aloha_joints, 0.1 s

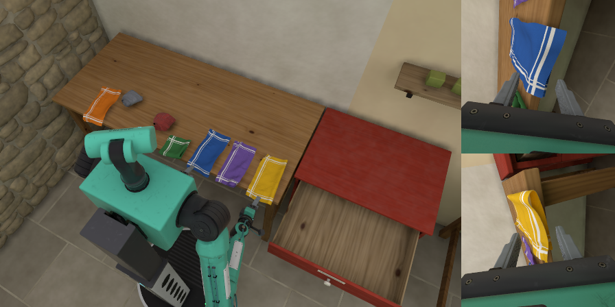R joints -35 19 -9 112 -59 -16 164, 401 -281 810, 94 0 -35, -35 0 -94, 56. L joints 28 33 -102 112 -43 -88 16, 398 102 820, 91 0 -41, -41 -2 -91, 58. Torso joints 765. Base. Camera -223 -525 2385, 45 27 -85, 47 -88 -4
[0.491, 0.581, -1.779, 1.952, -0.757, -1.544, 0.286, 0.53, -0.616, 0.324, -0.162, 1.962, -1.037, -0.273, 2.863, 0.51, 0.765, 0.000, 0.000, 0.000]

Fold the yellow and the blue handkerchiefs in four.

[0.472, 0.545, -1.801, 1.828, -0.876, -1.538, 0.371, 0.53, -0.599, 0.328, -0.160, 1.939, -0.978, -0.270, 2.814, 0.51, 0.765, 0.000, 0.000, 0.000]
